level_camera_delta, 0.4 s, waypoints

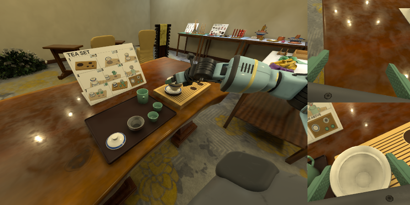R 120 279 565, -38 57 73, 89 0 45, 96. L -510 230 54, -32 60 73, 93 4 37, 105. Base. Head -33 38. Camera 1167, 0 61 79, 100 0 0

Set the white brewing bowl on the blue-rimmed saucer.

R500522532501500500482 L500500501 B500500500
